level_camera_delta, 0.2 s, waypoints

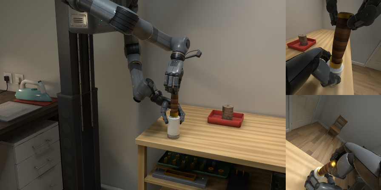R 150 369 1372, 1 100 0, -42 1 -91, 21, tips 16 28 123, 25 63 124, 6 67 124, -14 61 121. L 144 518 1379, 10 74 -66, -99 0 -15, 48, tips 17 -15 123, 26 -79 125, 6 -81 125, -15 -73 121. Base. Camera 601, 0 28 96, 100 0 0

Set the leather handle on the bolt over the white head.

R501502504499449500502t500499500i500501500m500502500r500502500 L500501500498500501485t503469492i499519496m500512497r500503500 B500500500
